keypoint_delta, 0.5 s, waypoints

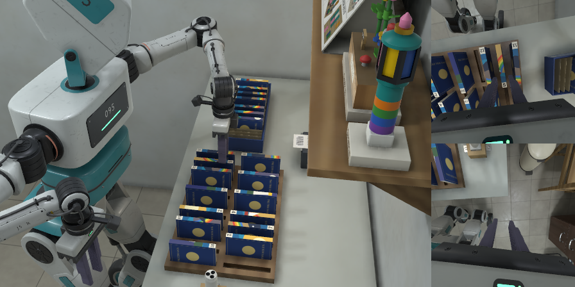R -310 1010 785, 0 100 0, -36 0 -93, 32. L 11 1069 1298, 0 100 0, 17 0 99, 32. Base. Camera 1191, -1 62 79, 100 1 0

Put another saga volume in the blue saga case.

L502522501500501499502501499 B500500500
